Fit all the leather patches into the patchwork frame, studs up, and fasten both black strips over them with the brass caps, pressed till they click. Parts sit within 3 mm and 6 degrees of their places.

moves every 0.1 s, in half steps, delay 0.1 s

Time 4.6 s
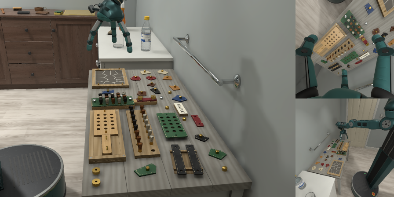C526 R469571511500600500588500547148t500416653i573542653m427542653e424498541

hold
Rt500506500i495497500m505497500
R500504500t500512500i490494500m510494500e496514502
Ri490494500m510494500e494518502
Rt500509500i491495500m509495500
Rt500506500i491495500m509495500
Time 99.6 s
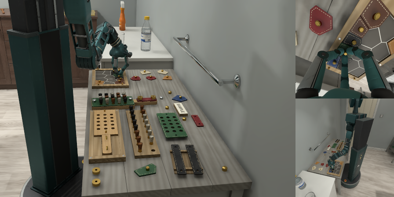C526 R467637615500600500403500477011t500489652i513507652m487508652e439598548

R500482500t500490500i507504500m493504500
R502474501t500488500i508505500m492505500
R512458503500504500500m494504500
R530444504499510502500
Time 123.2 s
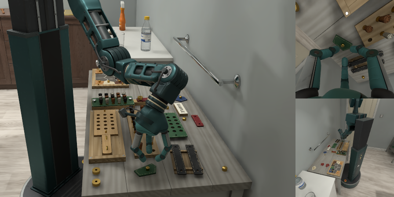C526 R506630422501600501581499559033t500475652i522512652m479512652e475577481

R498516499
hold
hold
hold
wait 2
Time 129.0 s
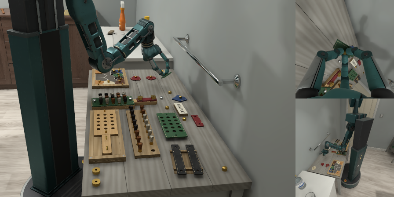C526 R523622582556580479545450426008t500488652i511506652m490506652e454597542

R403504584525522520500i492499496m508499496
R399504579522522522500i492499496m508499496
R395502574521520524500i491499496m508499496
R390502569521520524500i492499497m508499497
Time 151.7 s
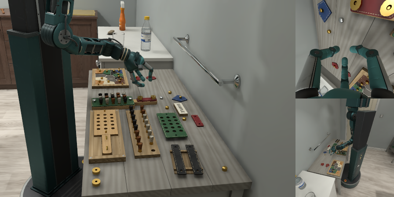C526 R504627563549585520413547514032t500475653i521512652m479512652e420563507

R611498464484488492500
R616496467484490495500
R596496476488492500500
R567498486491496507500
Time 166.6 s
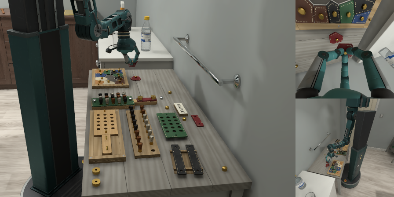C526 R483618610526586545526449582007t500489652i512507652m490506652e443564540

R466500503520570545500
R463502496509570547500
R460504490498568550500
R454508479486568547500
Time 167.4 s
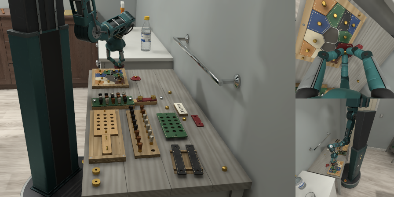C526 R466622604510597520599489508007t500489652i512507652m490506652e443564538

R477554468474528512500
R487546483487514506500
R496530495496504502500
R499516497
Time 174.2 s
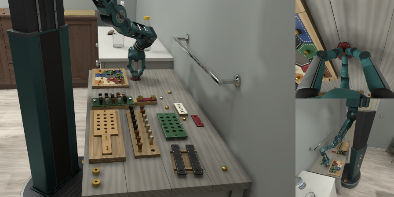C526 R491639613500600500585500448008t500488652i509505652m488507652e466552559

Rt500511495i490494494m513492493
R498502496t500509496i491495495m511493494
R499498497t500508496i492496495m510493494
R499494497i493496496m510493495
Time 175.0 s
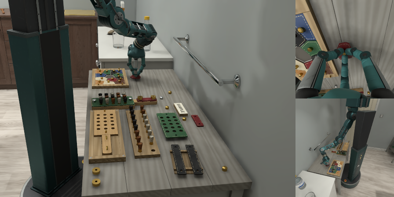C526 R490635612500600500585500448007t500488653i509505652m488507653e464554558

R454436495500494500500i495497497m508493495
R421450492500490500500m508493495
R392470489500486500500m508493496
R382496487499484502500m508493495
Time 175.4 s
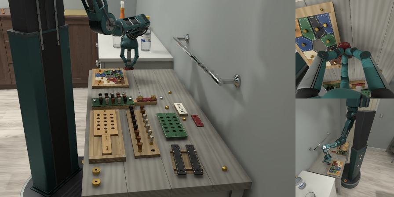C526 R478624611501600500588500452007t500488653i509505652m488507653e455559551

R388518488499484502500m508493495
R416538492500488500500m508493495
R449550495m508493495
R478546498501498503500m508493495
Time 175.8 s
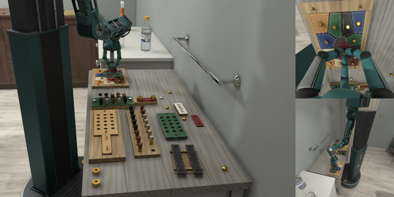C526 R457628609501600500592499461007t500488653i509505652m488507653e444563544

R494530499m508493495
R500514500i495497497m508493495
R500504500500500500500m508493495
Rm508493495
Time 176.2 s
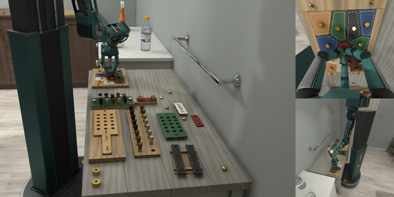C526 R455634609500600500592500461007t500488653i509505652m488507653e444563544

Rm508493495
Ri496498498m508493496
Rt499507496m507493495
Rt499507496m507492495
Rm508492495
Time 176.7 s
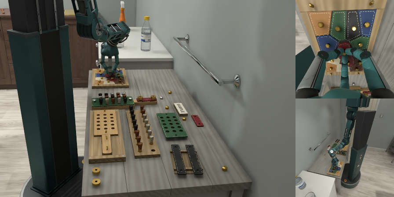C526 R456634609500600500592500462007t500488653i509505652m488507653e444563544

Rt499507497m508492496
Rt499507497m507492495
Rt499507497m508492495
R501504503t499507497m508492495
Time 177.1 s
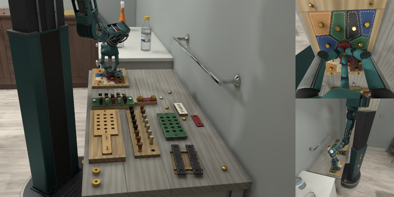C526 R455634609500600500592500462007t500488653i509505652m488507653e444563544

R501506503500502500500t499507497m507492495
R501508503i497498498m507492495
R500510500t499507496m507492495
R500510500t499507496m507492495
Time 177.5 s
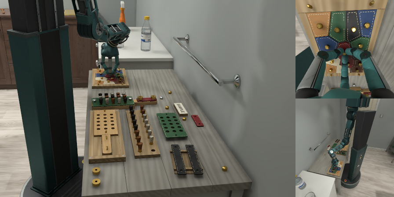C526 R456635609500600500592500461007t500488653i509505652m488507653e444563544

R500508500t499507496m507492495
R500506500t499507497m507492495
R498504499t499505498i498499499m505494497
Rm505494497
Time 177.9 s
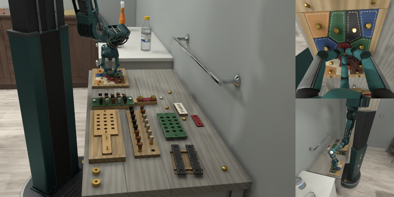C526 R456637609500600500592500461008t500488652i510506652m488507652e444563545

Rt499506498m506494497
Rt499507497i496498498m507493496
Rm508493496
Rt499507497m508492495
Rt499507497m508492495
Rt500505498m506494497
Rt500502499i499499499m502498499
R501502498t500499500i501500500m499500500
R501500498t500498500i501501500m499501500
Rt500498500i502501500m498501500
R500496500t500498500i503502500m498501500
R500490500t500494500i505503500m495503500
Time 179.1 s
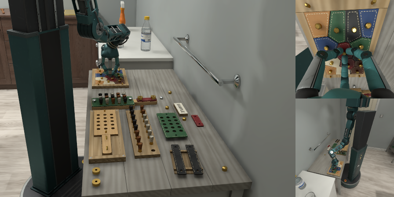C526 R456637609500600500592500461012t500486653i511506652m486508653e444563545

R500484500t500489500i510506501m491505500
R501474498t500485500i513508501m487507500
R509454493500506500500t500483500i516509501m485509500
R521438485500514500500t500486500i513508500
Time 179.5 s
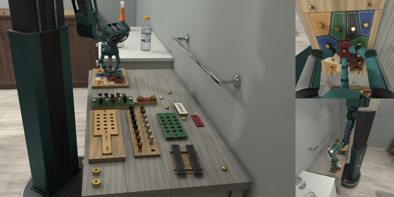C526 R456632609500600500592500460035t500474653i521512653m477513653e444563544

R547440465501530498500
R573452444499544497500
R589468430499552497500
R591478422500556496500
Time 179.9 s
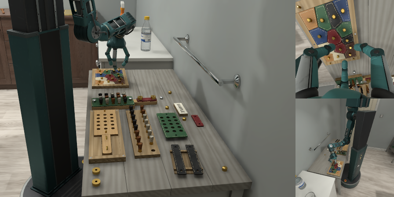C526 R467620600501600500579499439058t500462653i532518653m468519653e443565537

R591484415500556496500
R589484411500554496500
R586484407500554496500
R584484403500552496500
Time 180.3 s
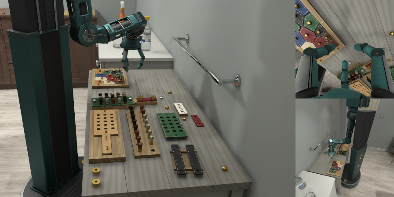C526 R486616582503600501549499413058t500462653i532519653m468519653e440566529

R579486400500552496500
R575486398500550496500
R573486394500550496500
R570486391500548496500
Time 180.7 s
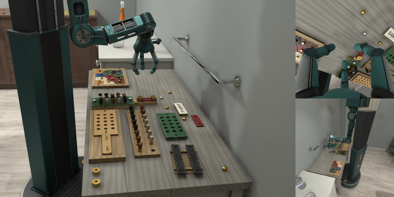C526 R503613561505600501514500401058t500462653i532519653m468519653e439566526

R567486389502548497500
R564488387502548497500
R560490385501548498500
R557490382501546498500
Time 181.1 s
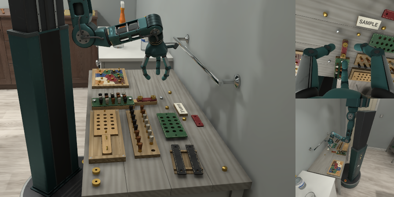C526 R516610537507600501479502402058t500462653i532519653m468519653e443565524

R553488380501546498500
R549490380501546498500
R545492378501546498500
R542492376502546501500
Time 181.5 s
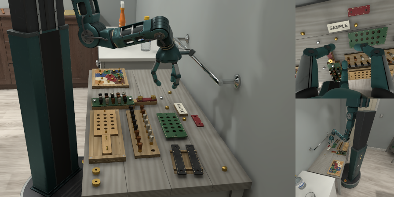C526 R527608512508600501447505415058t500462653i532519653m468519653e451564519

R538492376502544501500
R533494375502544501500
R530496376502546501500
R527496374501546503500
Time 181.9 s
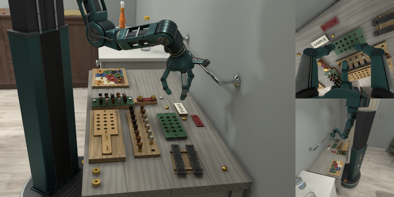C526 R535607482507600501420506441058t500462653i532519653m468519653e462559507

R523496373501544503500
R519496371501544503500
R515498374500544504500
R511500381500544504500
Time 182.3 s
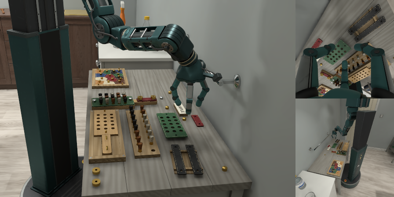C526 R539606459504600501406504466058t500462653i532519653m468519653e469554497

R507500399500538504500
R505500419500530504500
R502500445498520503500
R501500468499512502500
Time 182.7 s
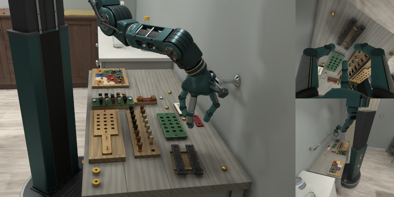C526 R540606438501600501400501491058t500462653i532519653m468519653e475544484

hold
hold
hold
R500500500
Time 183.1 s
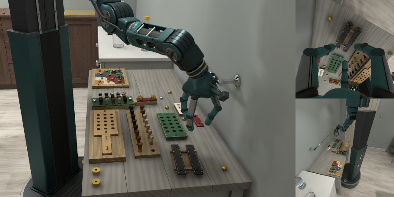C526 R540606436500600501400500495058t500462653i532519653m468519653e477541481

hold
R500502500
R500508500e499510502
R500522500e499524502
R500536500e499538502
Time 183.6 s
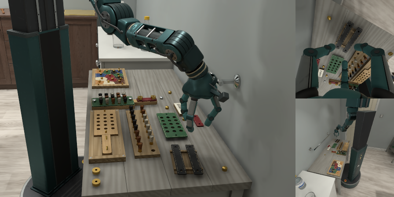C526 R540608436500600500400500494058t500462653i532519653m468519653e477542481

R500548500e502544501
R502558501e502544501
R502554501e502544501
R500546500e500544500
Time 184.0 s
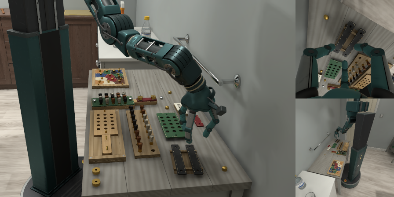C526 R540619436500600500400500494058t500462653i532519653m468519653e477550481

R500540500e499544502
R500542500e499544502
R500544500e499544502
R500540500e499544502
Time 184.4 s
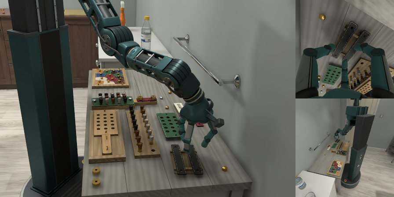C526 R540628436500600500400500494058t500462653i532519653m468519653e477559481

R500530500e499546502
R500514500
hold
hold
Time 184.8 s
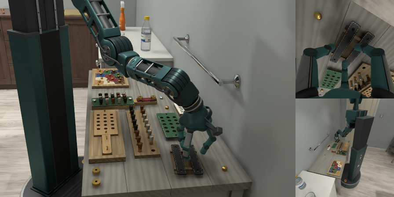C526 R540633436500600500400500494058t500462653i532519653m468519653e477568481

hold
hold
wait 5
R502512497t500506500i495497500m505497500
R505522496
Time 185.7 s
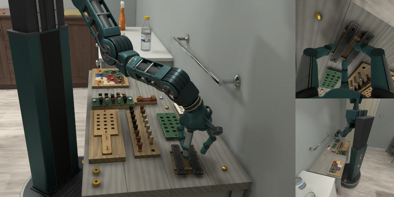C526 R540633436500600500400500494058t500462653i532519653m468519653e477568481

R504524498497500501500t500506500
R501522498t500506500i495497500m505497500
R500518500t500506500i495497500m505497500
R500514500t500506500i495497500m505497500
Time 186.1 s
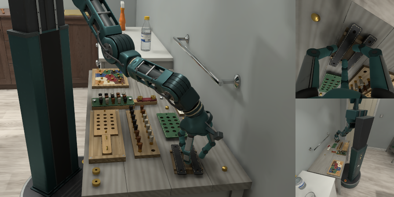C526 R541637435500600499400500494046t500469653i527516653m473516653e478566480

R500510500t500506500i495497500m505497500
Rt500501500i495497500m505497500
Ri494497499m501499499
Rt500501499i494496499
